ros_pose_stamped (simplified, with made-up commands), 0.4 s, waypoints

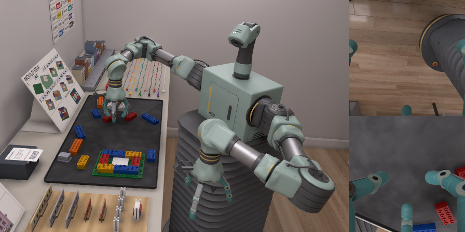R 365 -396 94, 3 5 -100, -53 -84 -6, 59, tips 0 -37 147, 33 19 147, -33 19 147. L 372 256 133, 0 0 -100, 0 -100 0, 142, tips 0 82 147, 71 -41 147, -71 -41 147. Base. Camera 926 828 843, -52 -71 -48, -83 55 8
right_pose: {position: {x: 0.3651, y: -0.3962, z: 0.0937}, orientation: {x: -0.960, y: 0.278, z: -0.008, w: 0.030}}
right_gripper: {position: 0.0594}
right_thumb: {thumb_x: 0.0000, thumb_y: -0.0375, thumb_z: 0.1467}
right_index: {index_x: 0.0329, index_y: 0.0188, index_z: 0.1467}
right_middle: {middle_x: -0.0326, middle_y: 0.0189, middle_z: 0.1466}
left_pose: {position: {x: 0.3722, y: 0.2564, z: 0.1333}, orientation: {x: 1.000, y: 0.000, z: -0.001, w: 0.001}}
left_gripper: {position: 0.1421}
left_thumb: {thumb_x: 0.0000, thumb_y: 0.0820, thumb_z: 0.1466}
left_index: {index_x: 0.0711, index_y: -0.0411, index_z: 0.1465}
left_middle: {middle_x: -0.0711, middle_y: -0.0410, middle_z: 0.1465}
base: {forward: 0.0000, left: 0.0000, turn_left: 0.000}

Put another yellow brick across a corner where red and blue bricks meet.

right_pose: {position: {x: 0.2864, y: -0.5474, z: 0.0927}, orientation: {x: -0.965, y: 0.263, z: -0.002, w: 0.013}}
right_gripper: {position: 0.0599}
right_thumb: {thumb_x: 0.0000, thumb_y: -0.0376, thumb_z: 0.1467}
right_index: {index_x: 0.0333, index_y: 0.0190, index_z: 0.1471}
right_middle: {middle_x: -0.0331, middle_y: 0.0191, middle_z: 0.1464}
left_pose: {position: {x: 0.3722, y: 0.2563, z: 0.1333}, orientation: {x: 1.000, y: 0.000, z: -0.001, w: 0.001}}
base: {forward: -0.0001, left: 0.0001, turn_left: 0.000}
